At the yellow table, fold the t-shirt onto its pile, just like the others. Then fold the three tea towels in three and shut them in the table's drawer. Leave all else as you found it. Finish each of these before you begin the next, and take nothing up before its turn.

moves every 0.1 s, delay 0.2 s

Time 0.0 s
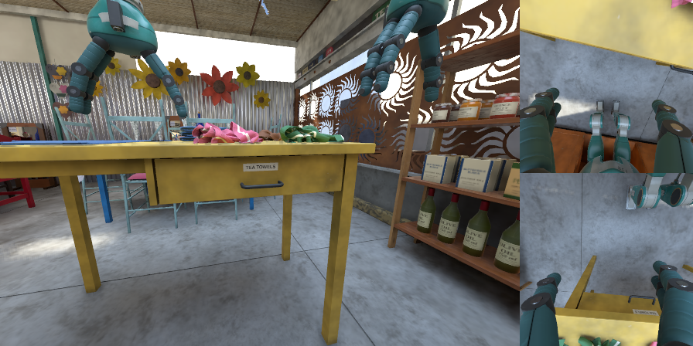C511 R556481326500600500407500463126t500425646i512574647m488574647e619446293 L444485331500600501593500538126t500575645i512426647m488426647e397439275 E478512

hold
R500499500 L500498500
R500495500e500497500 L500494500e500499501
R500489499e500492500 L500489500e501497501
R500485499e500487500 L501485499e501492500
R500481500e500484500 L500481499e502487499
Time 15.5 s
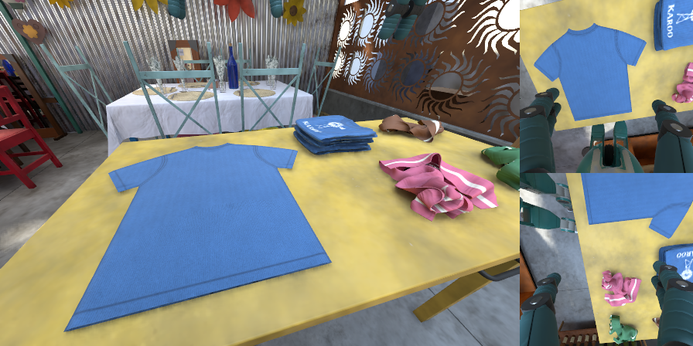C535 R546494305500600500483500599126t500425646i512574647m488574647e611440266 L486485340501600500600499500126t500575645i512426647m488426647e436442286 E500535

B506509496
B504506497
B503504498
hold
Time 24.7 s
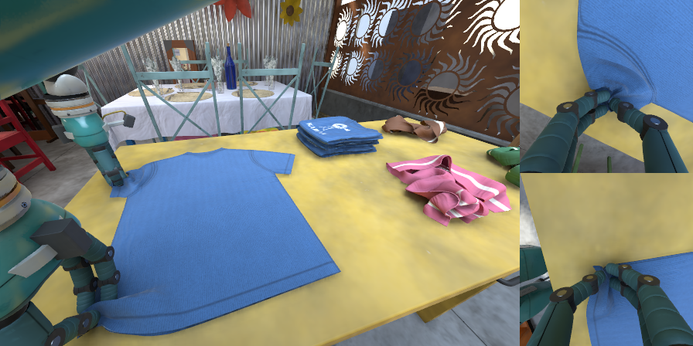C535 R452560271500600501475499597000t500491646i512507647m488509647e521475281 L415559333500600500571500430000t500513646i512498647m488496647e385477269 E500535

Rt500526485i500478489m500481490 Lt500475487i500518490m500516491
Rt500525485 Lt500474485i500520488m500518490
Li500520489
hold
Lt500475486
Li500519489
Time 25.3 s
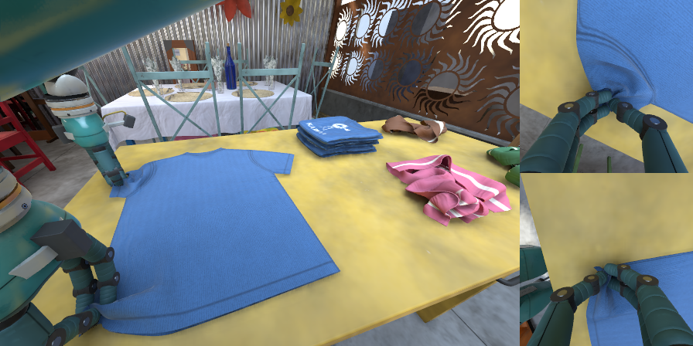C535 R452560271500600501475499597000t500493645i512505647m488508646e521475281 L415559333500600500571500430000t500511645i512499646m488498645e385477268 E500535

R500500500499500501500 L500500500500501501500
R501497500499500503500 L501495500500502502500
R502493500498500505500 L503488501501504502500
R502489501498500507500 L504482502501506503500
R503487500498500508500 L506479502501507504500
R504487500497500509500 L508479502501507504500
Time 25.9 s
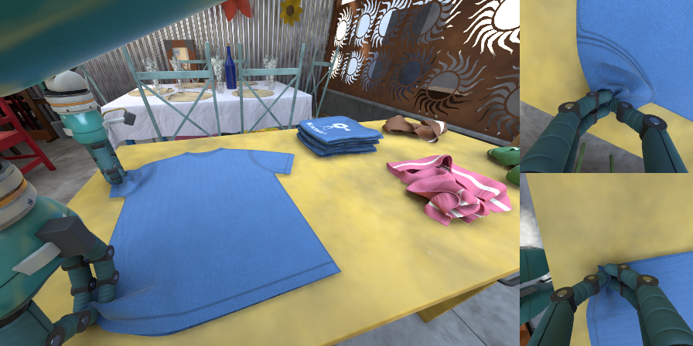C535 R453558271494600499475500597000t500493645i512505647m488508646e526474283 L416555333498600501568502427000t500511645i512500646m488498645e385475269 E500535

R504488501497500510500 L510481502501508504500
R505490502497500511500 L511482503500509504500
R506491502497500511500e529500508 L513483503500510504500
R507491501497500512500e530501507 L515484503500511504500
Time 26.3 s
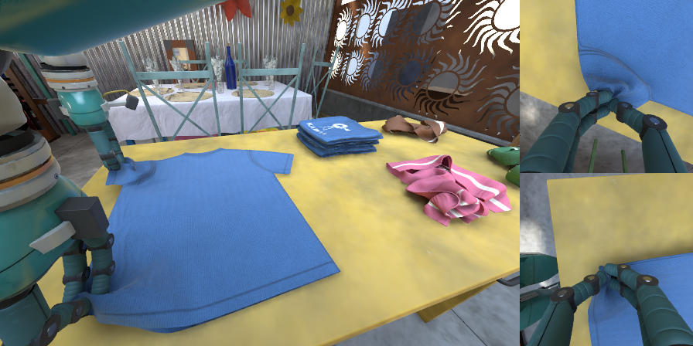C535 R454553271480598495475500597000t500493645i512505647m488508646e537474287 L420546334492600503559507420000t500511645i512500646m488498645e387470271 E500535

R508492501496500512500 L517485504499511504500
R509493502496500511500 L518486504499511504500
R510495503497500511500 L519488504500511504500
R509496502497500511500 L520490504500511504500
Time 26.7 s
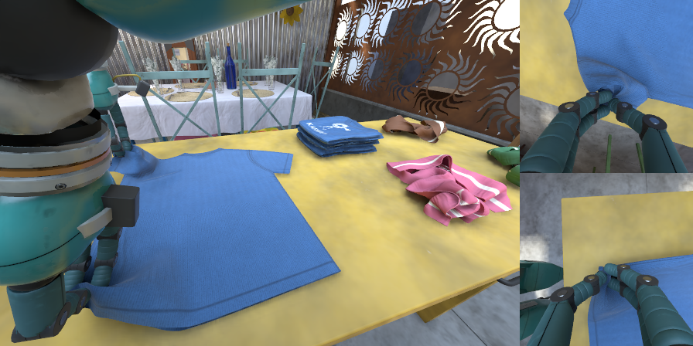C535 R457548271462592490475500597000t500493645i512505647m488508646e550475289 L427538336486599505543510410000t500511645i512500646m488498645e391467274 E500535

R509497502497500510500 L520492504499510503500
R509497502498500509500 L519493504499509503500
R507498502498500507500 L514495503500506503500
R505499501498500504500 L509497503500504502500
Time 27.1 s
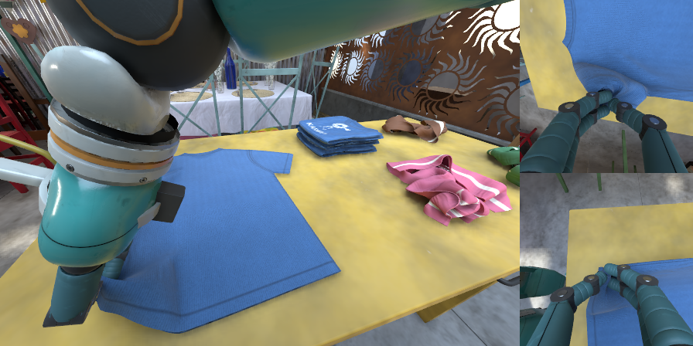C535 R460546272448584487475500597000t500493645i512505647m488508646e563479289 L436534337482598507528512405000t500511645i512500646m488498645e398465279 E500535

R502500500499500502500 L504499501
L501500500500501500500
R500501500
hold
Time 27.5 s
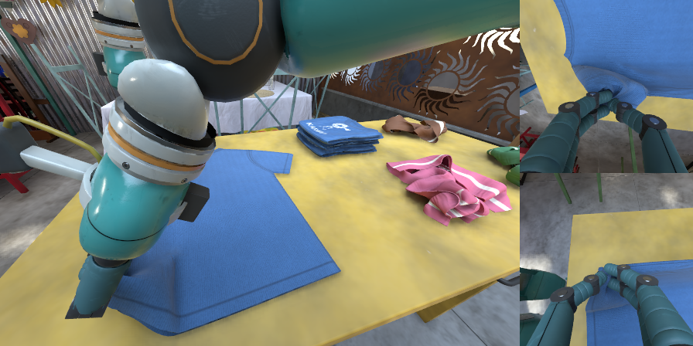C535 R462546272445582485475500597000t500493645i512505647m488508646e566480289 L438533338480598507524512404000t500511645i512500646m488498645e400465280 E500535

hold
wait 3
R502500500500500502500 L504501501500502501500
R504501501500500503500 L508502502499504501500
R506501501499500505500 L514503503499506502500
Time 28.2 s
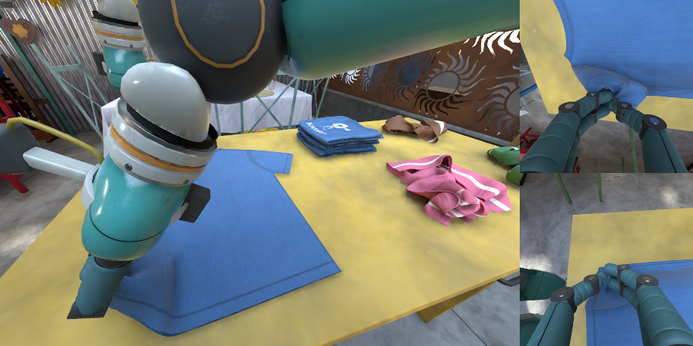C535 R462546272444581485475500597000t500493645i512505647m488508646e567481288 L439533338480598508523512403000t500511645i512500646m488498645e400465280 E500535

R509502502498500507500 L519504504499508504500
R510502502497500508500 L521505504499510505500
R510503502497500509500 L522506504499511505500
R509504502498500509500 L521508504499511504500
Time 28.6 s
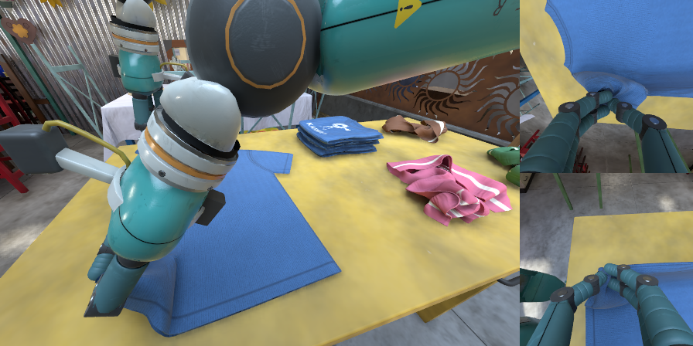C535 R465547273438576484475500597000t500493645i512505647m488508646e575485286 L445534340477597508513512402000t500511645i512500646m488498645e407466284 E500535

R509504502498500509500 L521509504499511504500
R509504502498500509500 L520509504499510505500
R509505503498500508500 L520510504499509505500
R508505502498500507500 L519512504499509505500
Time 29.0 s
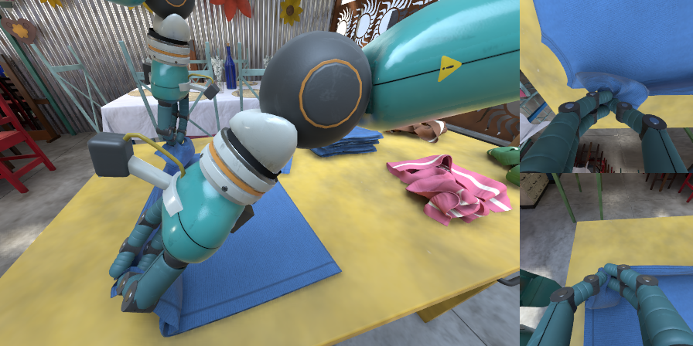C535 R468548273428567481475500597000t500493645i512505647m488508646e584490282 L454538341472595511496510401000t500510645i512500646m488498645e417468287 E500535

R507505502498500506500 L518514504499508505500
R507507502499500506500 L517516503499507504500
R507507502499501506500e511513489 L516516503500507504500
R506507502499501506500 L514516503500507504500
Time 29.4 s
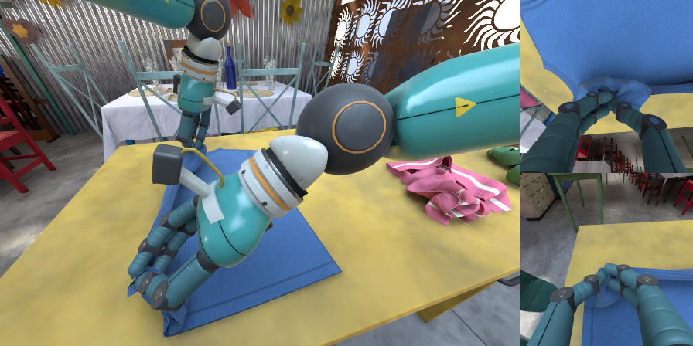C535 R472550274421557479474500597000t500493645i512505647m488508646e589496278 L463544343465593513482507402000t500510645i512500646m488498645e428471289 E500535

R505507501499500505500 L513515502499507504500
R504506501499500503500 L510513501499505503500
R502503501499500502500 L507509501500503502500
R501502500 L503504501
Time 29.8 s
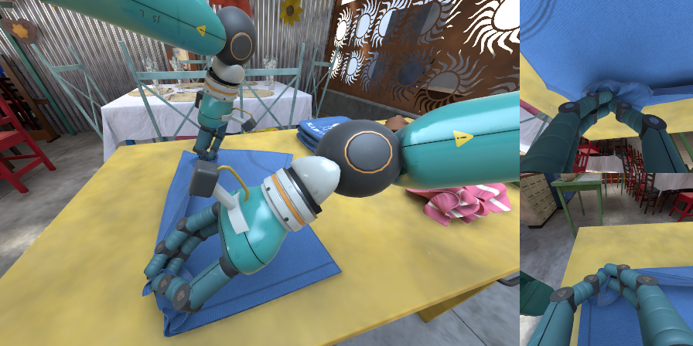C535 R474553275417551479475500597000t500493645i512505647m488508646e593503273 L468551344461591516472505404000t500510645i512500646m488498645e436476290 E500535

L500501500500501500500
hold
L500500500
hold
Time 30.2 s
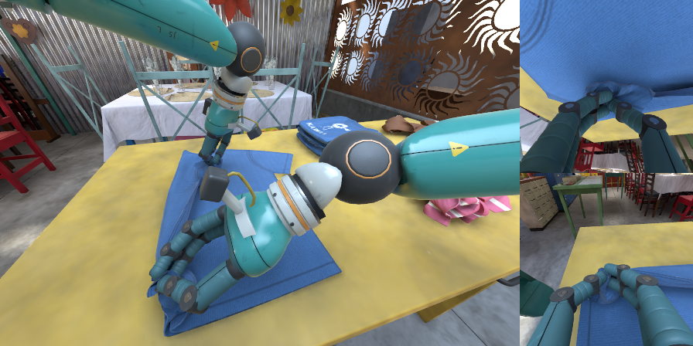C535 R474554275416550478475500597000t500493645i512505647m488508646e593504272 L469552345461591516470505405000t500510645i512500646m488498645e437476290 E500535

L500500500
R498499500 L497497500
R496498499500500501500 L493493499500499500500
R494496499 L488489499
R493495498499500501500 L484486498499499499500
R492494498499500502500 L481483498499498499500
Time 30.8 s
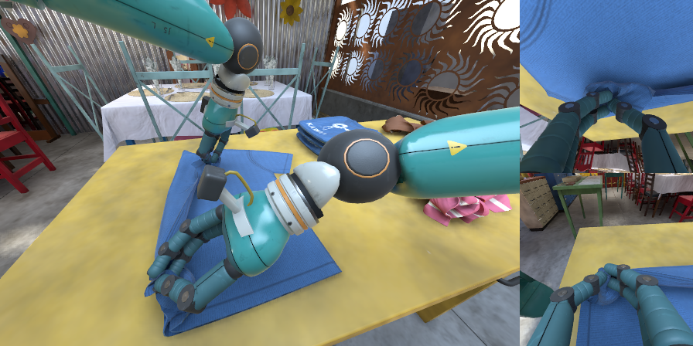C535 R473553275416550478475500597000t500493645i512505647m488508646e592504273 L467550344461591516471505404000t500510645i512500646m488498645e434474290 E500535

R491494498 L481482498
R491494499500500502500 L481482499500498500500
R491494498500500502500 L480482499500498500500
R491494498499500503500 L480483500499497499500
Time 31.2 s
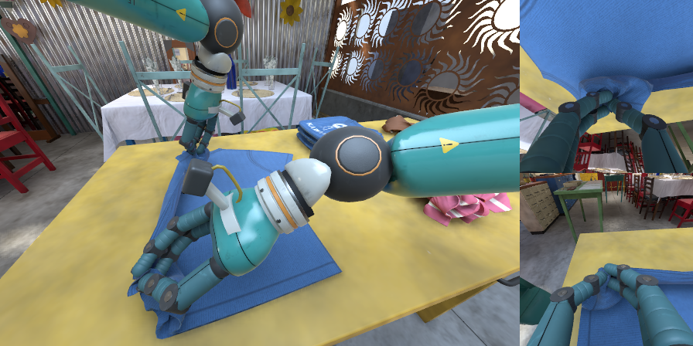C535 R469550274415547478475500597000t500493645i512505647m488508646e590504274 L458541343461591515474505404000t500510645i512500646m488498645e425469289 E500535

R492494498499500503500 L481483501499497499500
R494497499499500505500 L487488502499497501500
R497498500498500507500 L495495503499498504500
R503502501498500507500 L506506505499501506500
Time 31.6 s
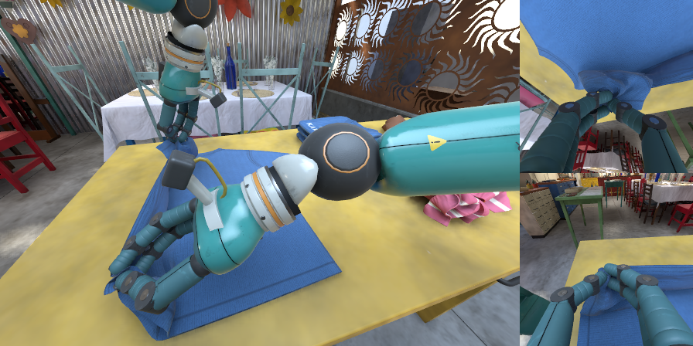C535 R465548273412542477475500597000t500493645i512505647m488508646e589507273 L451535344461591512478504403000t500510645i512500646m488498645e419465288 E500535

R507504503499500506500 L515513507499503508500
R508506502499500505500 L518518508499504508500
R508506502499500505500 L518520508499504508500
R508507502499500504500 L515521506500503507500
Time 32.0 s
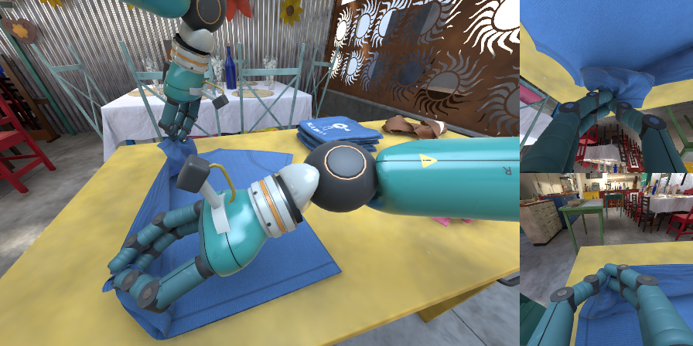C535 R467549274409534476475500597000t500493645i512505647m488508646e590516265 L455539346452587512475499403000t500510645i512500646m488498645e431469290 E500535

R508508501499500503500 L514523504502502505500
R507508502 L512523503503501505500
R506508502500500501500 L510522502502500504500
R505506501500500501500e500509490 L507517502501500503500
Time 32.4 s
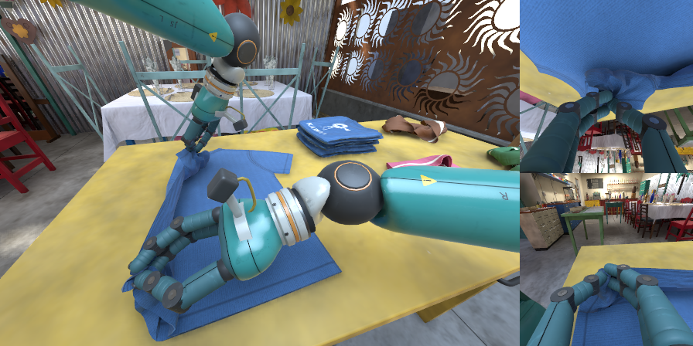C535 R470551274407529476475500597000t500493645i512505647m488508646e592521259 L460548348446583514472498404000t500510645i512500646m488498645e444476289 E500535

R504504501e500510489 L504512501501501502500
R502502500e499506494 L502506500
Re500502499
hold
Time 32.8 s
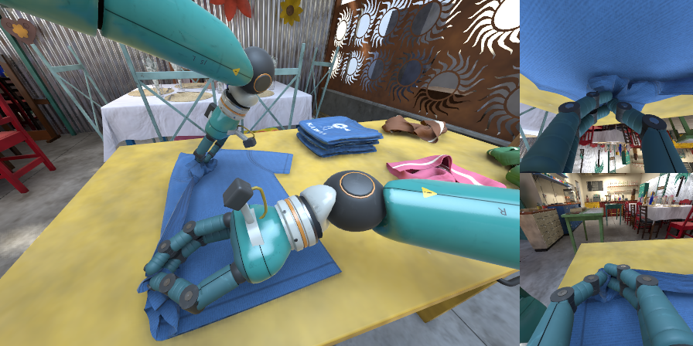C535 R472554275407528476475500597000t500493645i512505647m488508646e592525256 L463554349442580515472498404000t500510645i512500646m488498645e450481288 E500535

hold
R500500500500500501500
hold
hold
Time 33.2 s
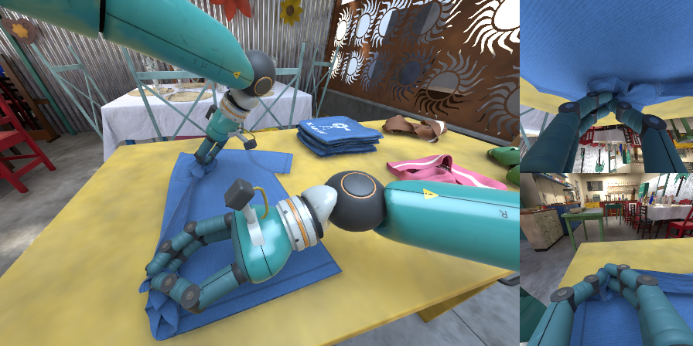C535 R472553275407528476475500597000t500493645i512505647m488508646e592525256 L463554349442580516472499404000t500510645i512500646m488498645e449480288 E500535

hold
Rt500524486m500482491 Lt500477487i500518490m500516491
R501500500500500499500t500514491i500490494m500491495 L501500501t500486492i500507494m500507495
R503499500t500494498i500509499m500507499 L503500501t500504499i500487500m500488500
R504499501t500479500i500522500m500519500 L504499501t500517501i500476501m500481501
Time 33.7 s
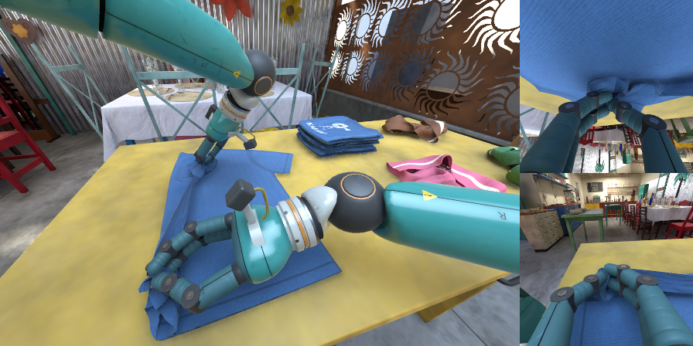C535 R472553275407528476475500597000t500493645i512505646m488508646e592525256 L463554349442580516472498404000t500510644i512499646m488497645e450481288 E500535

R504500501500500499500t500477501i500522500m500521501 L504499501t500521501i500477501m500477501
R504500502i500517500m500515501 L505499501t500515501i500481501m500481501
R505499502500500499500t500493500i500507500m500506500 L506499501i500490500m500490500
R506499502500500498500t500499500m500501500 L506499502t500501500i500496500m500496500
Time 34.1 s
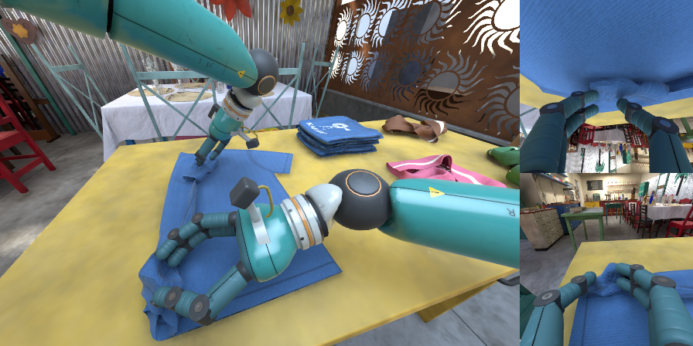C535 R474553276407529476475500597039t500471645i512527646m488528646e594524256 L465554349442580516472499404038t500529645i512474647m488474646e452481288 E500535

R506499502501500498500 L506499502i500499500
R506499501 L506499502
R507499501500500499500 L507499501
R507499502500500498500 L507499501
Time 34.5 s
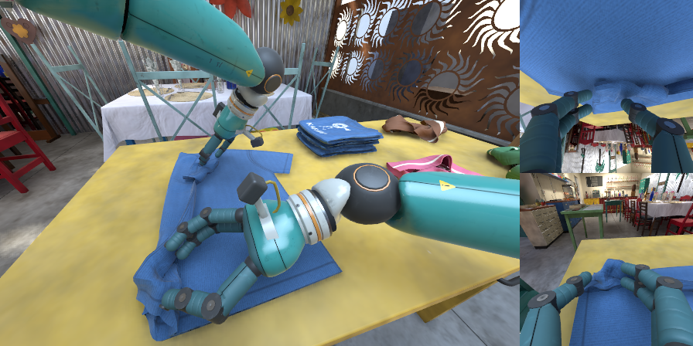C535 R477553276408531476475500597040t500471645i512528646m488528646e596522256 L468553350442580516472498404040t500529645i512472647m488472646e456481287 E500535

R505499502 L505498501
R504499501 L505499501
R504499501500500499500 L504499501
R504500501 L504499501
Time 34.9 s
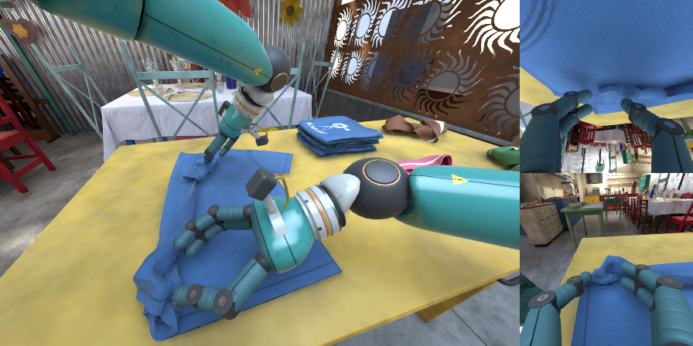C535 R479552277409533476475500597040t500471645i512528646m488528646e598520256 L470553351442580516472498404040t500529645i512472647m488472646e460482286 E500535

R503500501 L503500501
L502500501
hold
hold
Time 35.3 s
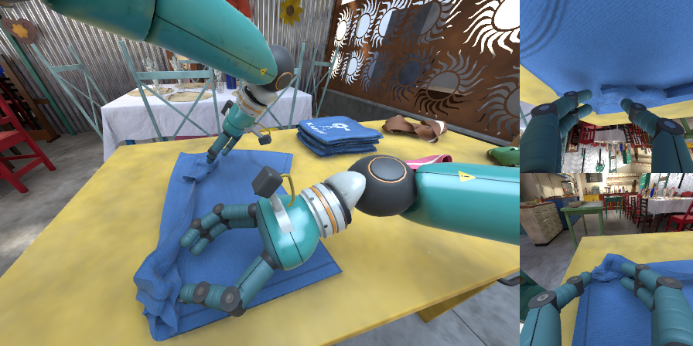C535 R480552277409534476475500597040t500471645i512528646m488528646e599520256 L471552351442580516472498404040t500529645i512472647m488472646e462482285 E500535

hold
R500498499501500497500 L500498500500498498500
R500495499502500493500 L499496499501497496500
R498492500503500489500e502469525 L497493499501496494500
R497491500503499486500e498461531 L496492499501494492500
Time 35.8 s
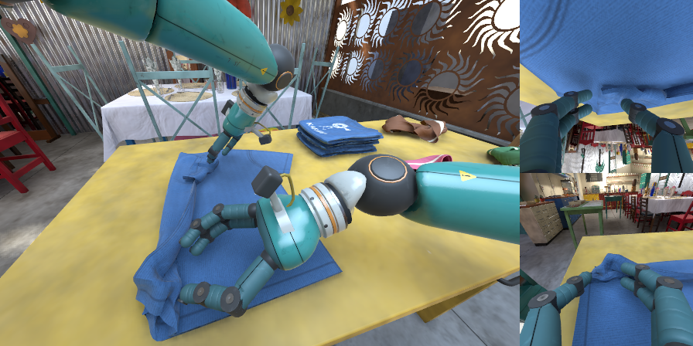C535 R480551277411539477475500597040t500471645i512528646m488528646e599516259 L471551351444582515474500403040t500529645i512472647m488472646e460481286 E500535

R497489500504499485500e493457533 L496490499501493491500
R496489499504500484500e489458531 L495491498502493490500
R496489499504500483500 L494491498502493490500
R495490499504500483500 L494491498502493490500
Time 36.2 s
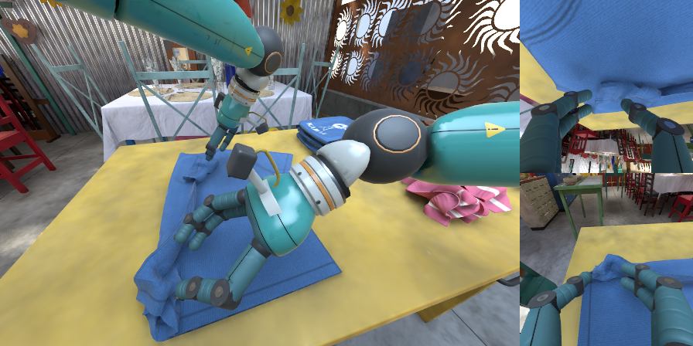C535 R480548277422559480475500597040t500471645i512528646m488528646e597499273 L470548350454588512483505402040t500529645i512472647m488472646e449477289 E500535

R494491499504500483500 L494492497501493489500
R494492499504500483500 L493493497501493489500
R494493499504500483500 L492493497501493490500
R493493499504500483500 L492494496500492490500
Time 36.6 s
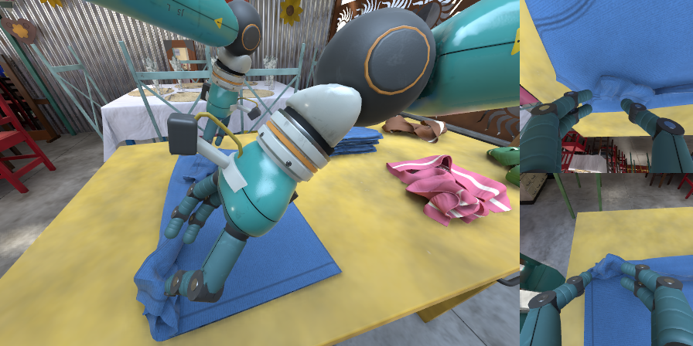C535 R478545277439578484475500597040t500471645i512528646m488528646e587486282 L467544349468594510495509401040t500529645i512472647m488472646e437473290 E500535

R492494499504500483500 L491495496500492490500
R491494498504500483500 L490495496500492490500
R489495497504500483500 L489495495499492490500
R487495497504500483500 L488495495499492490500
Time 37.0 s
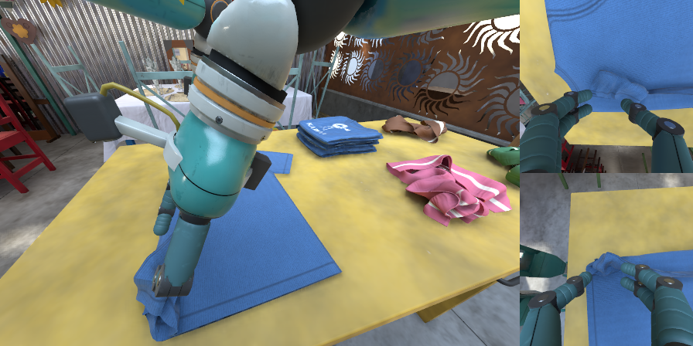C535 R475542277461591490475500597040t500471645i512528646m488528646e571475289 L464542347481598508508509401040t500529645i512472647m488472646e425472289 E500535

R486496497504500484500 L487497495499492490500
R487497497504500485500 L488497495500492491500
R490498497503500488500 L490498496500494493500
R493498498502500492500 L494499497500496495500
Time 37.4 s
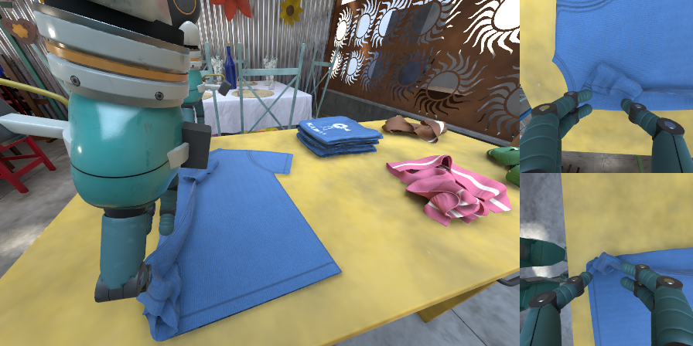C535 R470540276484599496475500597040t500471645i512528646m488528646e552467290 L459540345495600506521507402040t500529645i512472647m488472646e414472286 E500535

R497499499501500496500 L498499499
L499500500
hold
hold
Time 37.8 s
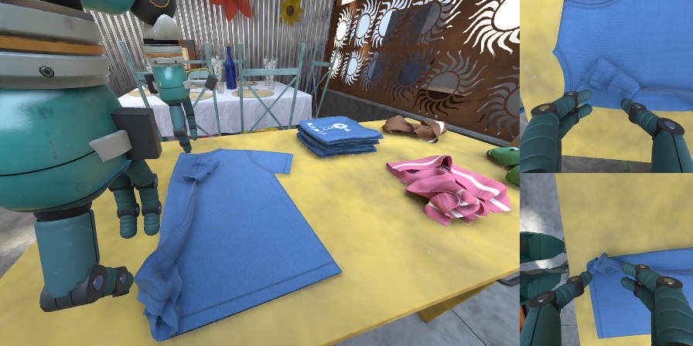C535 R469540276492600498475500597040t500471645i512528646m488528646e545465289 L457540344499600506525506403040t500529645i512472647m488472646e410472284 E500535

R497500499t500503500i500496500m500496500 L498501500499501500500t500496500i500504500m500503500
R493501498500500499500t500504500 L495502501499503500500i500505500m500504500
R488501496t500504500i500496500m500496500 L492503502499506500500t500496500i500505500
R484501495500500498500t500504500i500496500m500496500 L489504503499508500500t500496500i500505500m500504500
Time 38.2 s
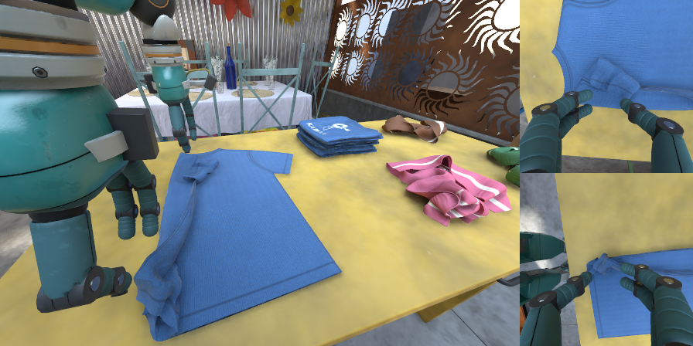C535 R467540275493600498475500597034t500474645i512525646m488525646e544465289 L456541344499600505522505403034t500526645i512476647m488475646e410472284 E500535

R483502494501500497500t500504500i500496500m500496500 L489505503499510500500t500496500i500505500m500504500
R482504493501500497500t500504500i500496500m500496500 L488506503498511500500t500496500i500505500m500504500
R482506493501500497500t500504500i500496500m500496500 L488508503498512500500t500496500i500505500m500504500
R484507494501500497500t500504500i500496500m500496500 L489510502498514500500t500496500i500505500m500504500
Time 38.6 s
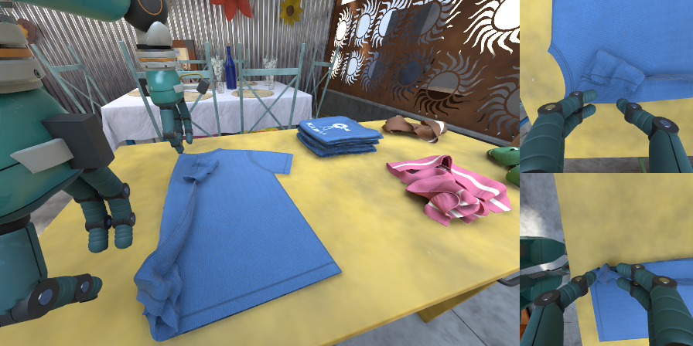C535 R460541273496600499475500597026t500478645i512521646m488521646e534466287 L452542346500600503509503400025t500522645i512481647m488479646e409473284 E500535

R487510495501500498500t500504500i500496500m500496500 L490512500498514500500t500496500i500505500m500504500
R490512496501500498500t500504500i500496500m500496500 L492514499499514500500t500496500i500505500m500504500
R494515497t500504500i500496500m500496500 L495514499500512500500t500496500i500505500m500504500
R496518498500500500500t500504500i500496500m500496500 L496513500500509500500t500496500i500505500m500504500
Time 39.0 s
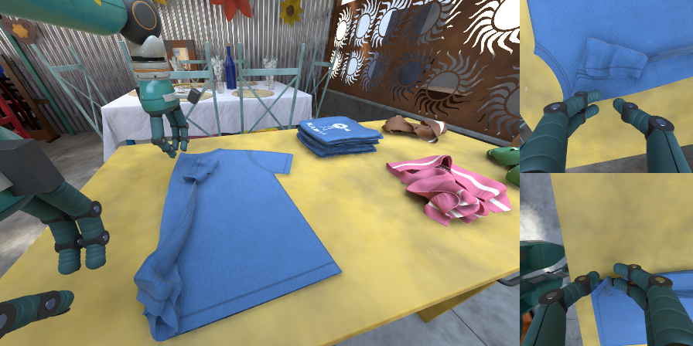C535 R454546271501600500475500597015t500484645i512516646m488516646e525468283 L447548346500600500486500401014t500516645i512487647m488484646e409476283 E500535

R498519498t500504500i500496500m500496500 L497513499500507500500t500496500i500505500m500504500
R498517498t500504500i500496500m500496500 L499512500500506500500t500496501i500505500m500504501
R499513499t500504500i500496500m500496500 L499509500500505500500t500496501i500505500m500504501
R500508500t500504500i500496500m500496500 L500506500500503500500t500495500m500505500
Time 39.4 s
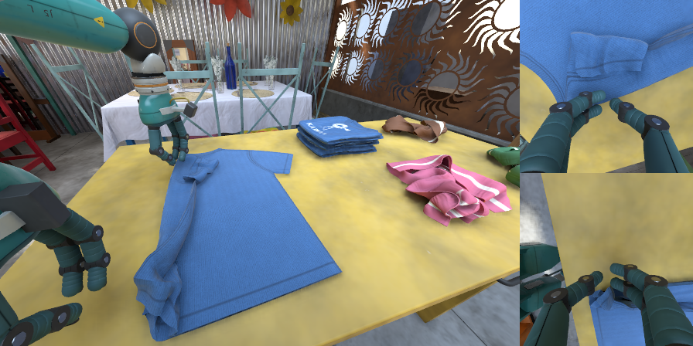C535 R453554270500600500475500597006t500488645i512512646m488511646e523473282 L446554346500600500475500403004t500511646i512493647m488488647e409479283 E500535

R500504500t500504500i500496500m500496500 Lt500494500m500506500
Rt500504500i500496500m500495500 Lt500499499m500501499
Rt500503500i500496500 Lt500493497i500506498m500506498
Rt500502499i500498499m500498499 Lt500485492i500512494m500512494
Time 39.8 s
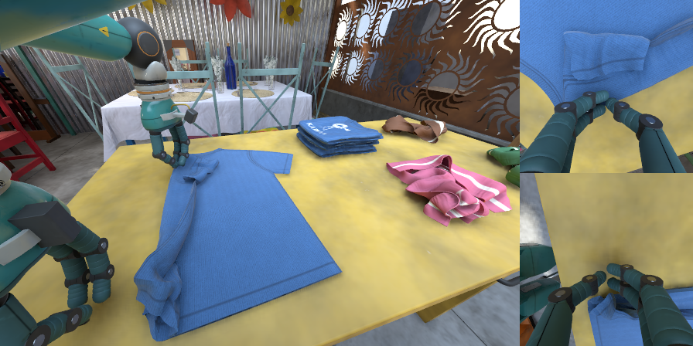C535 R453555270500600500475500597000t500493645i512507646m488506647e523474282 L446555346500600500473500404000t500507645i512495647m488493646e409480283 E500535

R501500500t500510495i500492496m500492496 Lt500478487i500518490m500517491
R503500501t500519490i500486493m500486493 L501500499t500485491i500513493m500511494
R505500502t500519489i500485493m500485493 L502501499t500492496i500507497m500505498
R509501502t500512494i500491496m500490496 L505501499t500499500i500502500m500500501
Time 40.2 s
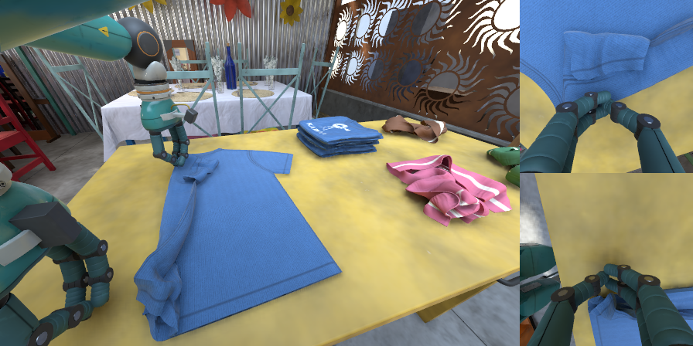C535 R454555270500600500475500597000t500498643i512503645m488503645e524474282 L446555345500600500473500404000t500502643i512498645m488497644e409480283 E500535

R512501503t500505498i500496499m500496499 L507502498t500502501i500499500m500498501
R513501504t500498501i500501501m500501501 L509501497t500502500
R514501504 L510502497
R515501504 L511502497
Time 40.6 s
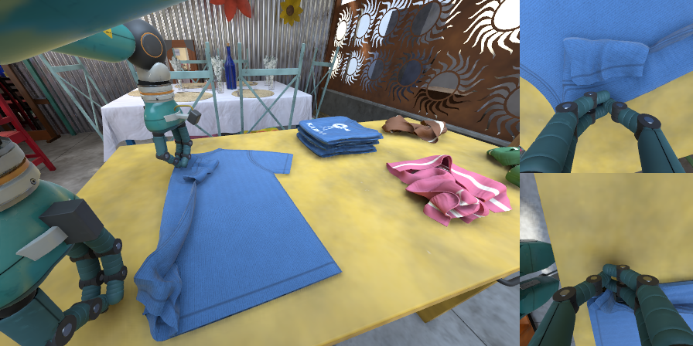C535 R458556271500600500475500597000t500497644i512504646m488504646e528474284 L449555345500600500474500404000t500504644i512496646m488495646e410480283 E500535

R515501504 L512501496
R514501504500500501500t500509495i500493497m500493496 L513501496t500496498i500505498m500503499
R513501504500500502500t500518490i500486493m500486493 L514501495501500500500t500487494i500512495m500510496
R512502503499500502500t500522487i500483491m500482491 L514501495t500479488i500518491m500516492
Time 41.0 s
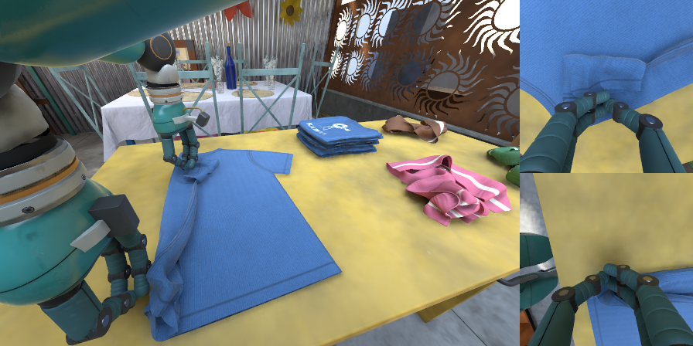C535 R465556273499600500475500597000t500497644i512503646m488503646e534473286 L455556343500600500474500404000t500504643i512498646m488496645e412481284 E500535

R511502502499500502500t500520488m500483491 L514500496501500500500t500479488i500518491m500515492
R510502503499500502500 L515500495502500500500
R509502503500500502500 L515500495i500517491
R509502502500500502500 L514500495501500500500
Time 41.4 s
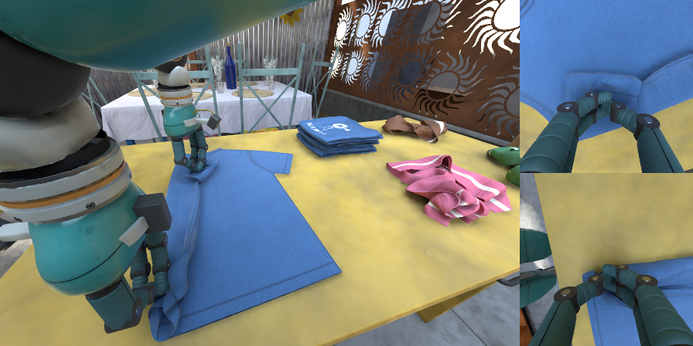C535 R470557275496600499475500597000t500500643i512502645m488502645e541473288 L461556341500600503473502404000t500501643i512499645m488498645e414481284 E500535

R509501502499500502500 L514500496501500500500
R509501503499500502500 L514500496501500501500
R510501503500500502500 L515501495501500501500
R511501503500500502500 L514501495501500500500
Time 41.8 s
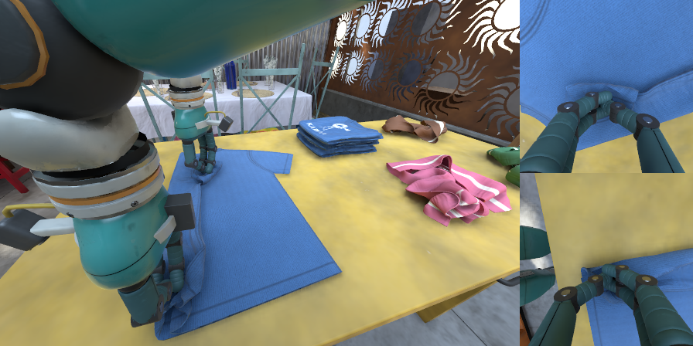C535 R474558275493600498475500597000t500500643i512502645m488502645e546474289 L467556339499600504473504404000t500501643i512500645m488498645e416481285 E500535

R511501503499500502500 L514500495501500500500
R512501503499500502500 L514500495501500500500
R512501503499500502500 L515500495501500500500
R513501504500500502500 L514501496501500500500
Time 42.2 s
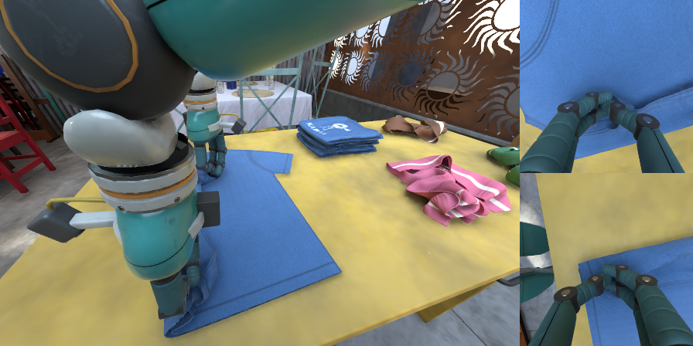C535 R479558277489599497475500597000t500500643i512502645m488502645e553474290 L474557337499600506474505404000t500501643i512500645m488498645e419481286 E500535

R513501504500500502500 L514500496
R513501504499500502500 L514500495501500500500
R514501504499500502500 L514500495
R514501503499500502500 L514500496501500501500
